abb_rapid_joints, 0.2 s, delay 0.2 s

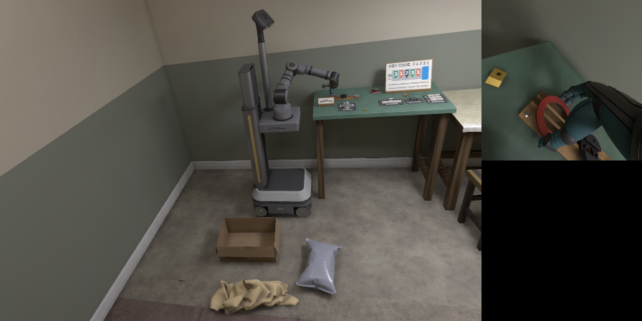R joints 99 -60 105 100 99 82 -109, 418 300 21, 0 0 -100, 1 100 0, 66, tips 13 0 105, 20 78 106, 5 78 106. Torso joints 447. Base. Camera 341 -2062 948, -26 81 -52, 96 21 -16
MoveAbsJ [99.3,-60.3,104.9,100.4,98.5,81.9,-109.0], vmax, fine, tool0;
g_MoveTo 66.2;
Set_thumb [12.7,-0.4,104.5];
Set_index [20.4,78.4,105.7];
Set_middle [5.2,78.4,105.6];
Set_torso [446.7];
Set_base [0.0,0.0,0.0];

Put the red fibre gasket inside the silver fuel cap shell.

MoveAbsJ [99.1,-59.4,103.8,99.9,97.4,82.6,-107.9], vmax, fine, tool0;
g_MoveTo 51.3;
Set_thumb [12.7,7.7,105.2];
Set_index [20.0,72.9,106.3];
Set_middle [5.2,73.9,105.6];
Set_base [-0.1,0.1,0.0];
